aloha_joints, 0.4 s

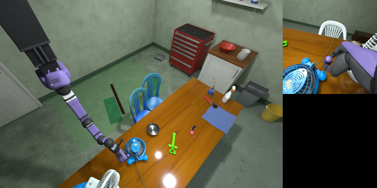R joints -1 24 83 -21 -65 48, 631 106 999, 7 41 -91, 96 -27 -5, 1, tips 16 31 121, 16 63 122, 7 32 70, -8 28 64, -17 31 56. Torso joints 409. Base. Camera 967 -40 2238, -48 44 -76, 68 73 0
[-0.022, 0.416, 1.448, -0.372, -1.134, 0.843, 0.01, 0.016, 0.031, 0.121, 0.016, 0.063, 0.122, 0.007, 0.032, 0.070, -0.008, 0.028, 0.064, -0.017, 0.031, 0.056, 0.409, 0.000, 0.000, 0.000]

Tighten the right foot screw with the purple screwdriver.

[0.128, 0.584, 1.178, -0.957, -0.970, 0.934, 0.00, 0.021, 0.068, 0.101, 0.024, 0.023, 0.103, 0.007, 0.032, 0.070, -0.008, 0.029, 0.063, -0.016, 0.031, 0.057, 0.409, 0.000, 0.000, 0.000]
